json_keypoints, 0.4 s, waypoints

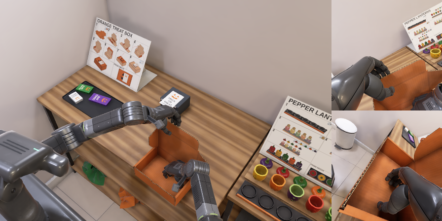R 492 -25 817, 1 -1 -100, 11 99 0, 59, tips 15 10 124, 21 88 125, 4 81 125, -13 82 122, -27 85 109. L 566 38 1064, 19 -26 -95, -98 5 -21, 35, tips 15 -22 124, 21 -72 126, 4 -71 126, -12 -72 122, -28 -75 110. Base. Camera -27 -389 1958, 53 42 -74, 61 -79 -1
{"right": {"points": [490.5, -24.1, 937.0, 487.5, -64.1, 817.2, 495.9, 14.4, 816.8], "thumb": [15.0, 10.5, 124.3], "index": [21.4, 87.8, 125.1], "middle": [3.8, 80.9, 124.8], "ring": [-12.6, 82.3, 121.6], "little": [-27.1, 84.5, 109.2]}, "left": {"points": [542.8, 69.4, 1177.9, 538.9, 39.4, 1058.6, 592.3, 36.8, 1070.0], "thumb": [15.1, -21.9, 124.5], "index": [21.2, -71.8, 125.7], "middle": [4.2, -71.3, 125.8], "ring": [-12.5, -72.2, 122.0], "little": [-27.6, -74.8, 109.6]}, "base": [0.0, 0.0, 0.000]}

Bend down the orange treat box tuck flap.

{"right": {"points": [489.6, -24.0, 921.7, 485.2, -67.1, 803.4, 493.6, 9.2, 800.2], "thumb": [14.9, 13.5, 124.3], "index": [21.4, 82.5, 125.4], "middle": [2.8, 87.9, 127.8], "little": [-27.1, 84.0, 109.2]}, "left": {"points": [544.2, 70.2, 1177.0, 547.6, 39.8, 1059.2, 586.4, 37.9, 1067.6], "thumb": [15.2, -29.2, 124.5], "index": [21.1, -62.6, 125.7], "middle": [4.2, -62.0, 125.9], "ring": [-12.5, -62.9, 122.1], "little": [-27.6, -68.9, 109.6]}, "base": [-0.1, -0.1, 0.000]}
